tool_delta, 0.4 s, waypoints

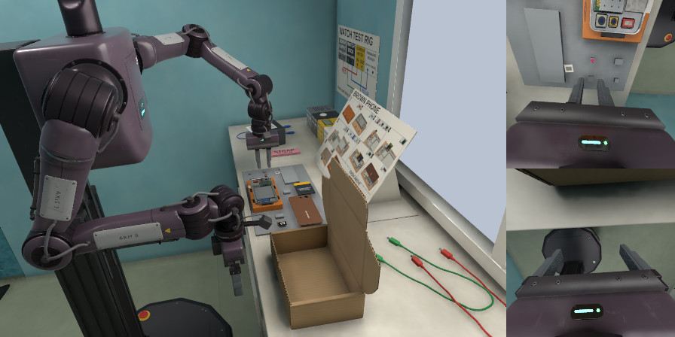R -97 642 664, 0 100 0, 17 0 -99, 110. L -9 595 1148, 0 100 0, -99 0 -11, 25. Base. Camera 1395, -4 47 88, 100 8 0

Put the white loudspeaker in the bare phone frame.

R500500500 L506487493500500555499 B500500500
